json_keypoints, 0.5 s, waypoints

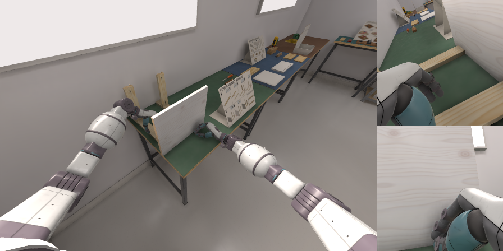R 750 -35 827, 16 83 -53, 77 23 59, 0, tips 22 50 151, 33 62 154, 7 62 153. L 753 261 859, -12 -13 -98, -72 69 0, 75, tips 21 -10 153, 34 -106 155, 9 -106 154. Base. Head 2 46. Camera 125 2 1537, 70 3 -72, 4 -100 0
{"right": {"points": [729.9, -134.5, 891.1, 741.8, -37.3, 821.1, 757.2, -32.7, 833.0], "thumb": [21.9, 49.9, 151.3], "index": [32.8, 62.3, 153.9], "middle": [7.4, 62.1, 153.1]}, "left": {"points": [767.7, 275.7, 976.8, 718.9, 293.4, 858.6, 788.0, 227.7, 858.7], "thumb": [21.1, -10.2, 153.4], "index": [33.8, -105.7, 154.7], "middle": [8.9, -106.2, 154.5]}, "base": [0.0, 0.0, 0.000], "head": [0.036, 0.802]}

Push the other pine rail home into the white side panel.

{"right": {"points": [648.5, -63.4, 890.6, 659.9, 34.1, 820.9, 675.2, 38.8, 832.8], "thumb": [22.2, 47.7, 151.2], "index": [33.8, 63.6, 154.1], "middle": [8.1, 63.2, 153.8]}, "left": {"points": [767.9, 276.1, 976.0, 718.9, 294.0, 857.8, 788.2, 228.1, 857.8], "thumb": [20.6, -10.5, 153.4], "index": [33.8, -105.5, 154.7], "middle": [9.7, -105.9, 154.3]}, "base": [-0.2, -0.1, 0.000]}
